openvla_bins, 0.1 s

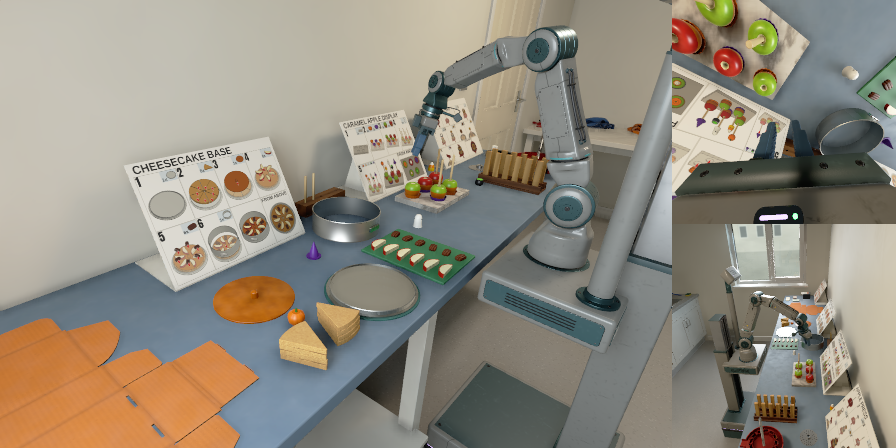R 267 -245 1391, -30 86 41, -5 41 -91, 22. Base. Camera 544, 3 -91 -42

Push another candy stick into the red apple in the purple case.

110 129 124 128 128 128 50 128 128 128
